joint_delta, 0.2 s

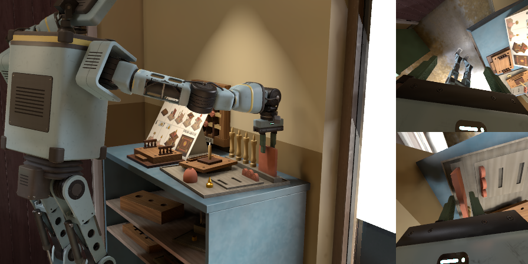R joints 67 61 -51 51 72 -88 101, 460 -645 127, 0 -1 -100, -90 44 0, 33. L joints 126 62 -85 118 116 -108 88, 334 293 422, 0 0 -100, 46 -89 0, 110. Torso joints 511. Base. Camera -1262 -1600 610, 78 59 -21, 60 -80 0

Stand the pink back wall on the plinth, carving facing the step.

R491495502491501513493500
